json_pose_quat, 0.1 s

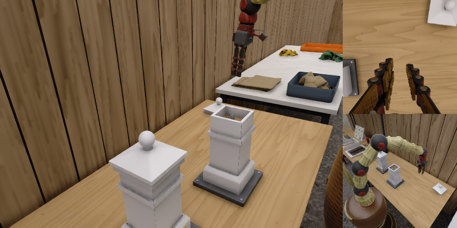R 665 -93 1079, 12 1 -99, 19 -98 1, 24. Base. Camera 45 863 1388, 68 -60 -42, -67 -74 -5
{"arm": {"position": [0.665, -0.093, 1.079], "rotation": [0.001, -0.993, -0.097, -0.061], "gripper": 0.024}, "base": [0.000, 0.000, 0.000]}

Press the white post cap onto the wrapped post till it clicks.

{"arm": {"position": [0.665, -0.094, 1.080]}, "base": [0.012, -0.060, 0.000]}
